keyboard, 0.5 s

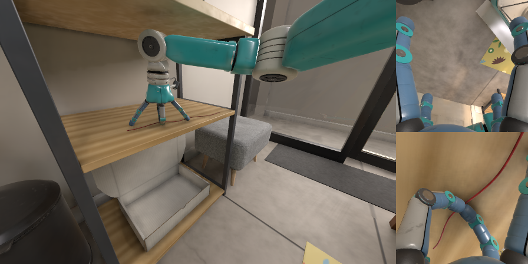R -117 160 430, -5 99 12, 35 13 -93, 0, tips 0 -5 111, 89 0 115, 0 5 111, -89 0 114. L -346 -95 3, 1 100 -1, 90 0 43, 126, tips 0 73 123, 73 0 123, 0 -73 123, -73 0 123. Base. Head -25 23. Camera 704, 1 41 91, 100 -2 0

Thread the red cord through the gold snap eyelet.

R> a1 r17 w1 i16 j6
